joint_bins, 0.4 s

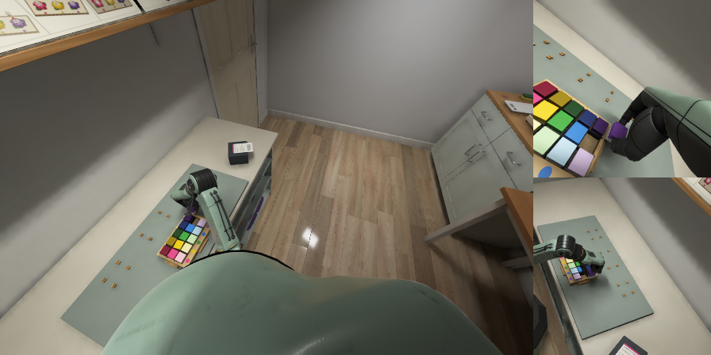R joints 1 12 117 24 -98 -33, 576 87 99, 2 0 -100, 75 66 1, 15, tips 20 32 149, 21 77 150, 8 54 76, -13 51 67. Torso joints 615. Base. Camera 96 -34 787, 54 -28 -79, -46 -89 0

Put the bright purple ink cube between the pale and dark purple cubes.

124 109 146 125 130 132 0 128 128 128 128 128 128 128 128 128 128 128 128 128 128 128 128
